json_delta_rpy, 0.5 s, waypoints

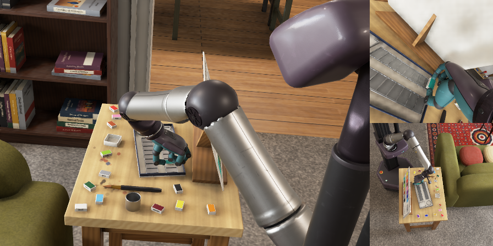R 589 15 24, 0 0 -100, -32 -95 0, 15, tips 17 26 107, 17 67 108, 6 45 63, -10 42 56, -22 42 51. Base. Camera -326 554 818, 72 -45 -52, -48 -87 9

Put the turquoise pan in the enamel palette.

{"arm": {"position": {"x": -2.8, "y": -4.5, "z": -3.9}, "rotation": {"roll": -0.1, "pitch": -0.1, "yaw": -0.9}, "grip": 0.00, "thumb": {"thumb_x": 0.6, "thumb_y": 6.6, "thumb_z": -2.9}, "index": {"index_x": 1.2, "index_y": -7.9, "index_z": -3.0}, "middle": {"middle_x": 0.0, "middle_y": 0.0, "middle_z": -0.1}, "ring": {"ring_x": -0.2, "ring_y": 0.2, "ring_z": -0.2}, "little": {"little_x": 0.8, "little_y": -0.8, "little_z": 0.6}}}
